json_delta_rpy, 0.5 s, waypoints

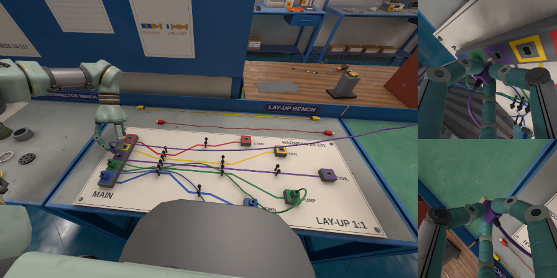R 408 -543 1120, 0 -56 -83, 0 83 -56, 11, tips 0 -10 144, 15 5 145, -13 5 145. L 413 372 902, -58 -3 -81, 81 -5 -58, 11, tips 0 11 143, 15 -5 145, -14 -4 145. Base. Camera 103 8 1341, 66 7 -75, 10 -99 0

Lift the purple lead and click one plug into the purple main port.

{"right": {"position": {"x": 0.5, "y": -0.7, "z": -0.2}, "grip": 0.00, "thumb": {"thumb_x": 0.0, "thumb_y": 2.5, "thumb_z": -0.9}, "index": {"index_x": -21.0, "index_y": -3.9, "index_z": -11.4}, "middle": {"middle_x": 20.0, "middle_y": -4.0, "middle_z": -10.5}}, "left": {"position": {"x": 1.3, "y": 0.1, "z": -0.7}, "rotation": {"roll": 0.1, "pitch": -0.5, "yaw": 0.3}, "grip": 0.00, "thumb": {"thumb_x": 0.0, "thumb_y": -2.5, "thumb_z": -0.8}, "index": {"index_x": -19.5, "index_y": 3.5, "index_z": -10.5}, "middle": {"middle_x": 19.9, "middle_y": 3.1, "middle_z": -10.5}}, "base": {"forward": 0.0, "left": -0.1, "turn_left": 0.0}}
